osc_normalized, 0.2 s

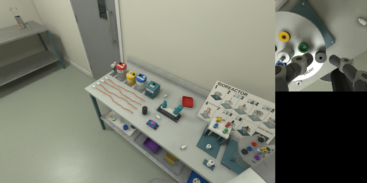R 384 -384 182, 0 0 -100, -89 -45 0, 33, tips 0 -29 176, 30 125 156, 0 27 178, -30 125 157. Base. Camera 17 179 878, 67 20 -71, 28 -96 0

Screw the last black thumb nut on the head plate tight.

[0.001, -0.004, 0.000, 0.010, 0.005, 0.661, 0.56, 0.000, 0.000, 0.000, 0.000, 0.000, 0.000, 0.000, 0.000, 0.000, 0.000, 0.000, 0.000, 0.000, 0.000, 0.000]
